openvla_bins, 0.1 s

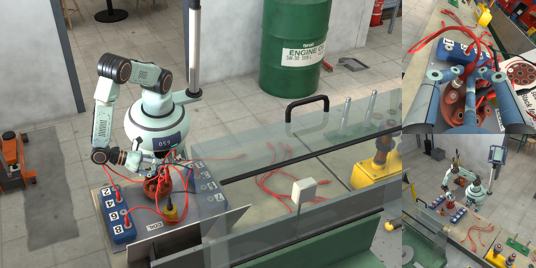R -166 136 1721, 94 24 24, 5 60 -80, 9, tips 0 -19 147, 8 8 145, -4 7 142. Base. Camera 1280, -3 -80 -60

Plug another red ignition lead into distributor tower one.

127 129 129 128 128 128 0 128 128 128 128 128 128 128 128 128 128 128 128
